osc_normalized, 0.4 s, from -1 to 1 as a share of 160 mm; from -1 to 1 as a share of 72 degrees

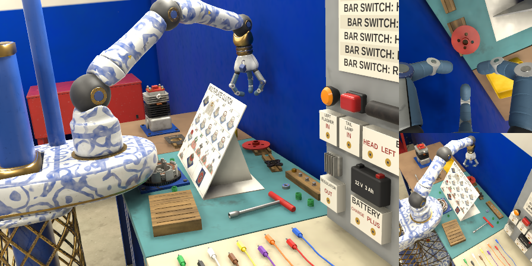R 629 229 1015, 7 0 -100, -50 86 -3, 41, tips 0 -30 134, 24 14 133, -24 14 133. Base. Camera 25 -1279 1355, 25 93 -28, 96 -28 -9

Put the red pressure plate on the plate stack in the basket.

[0.018, -0.004, -0.293, 0.000, 0.000, 0.000, 0.44, 0.000, 0.009, -0.025, 0.009, 0.005, 0.006, -0.008, 0.003, 0.006, 0.000, 0.000, 0.000]
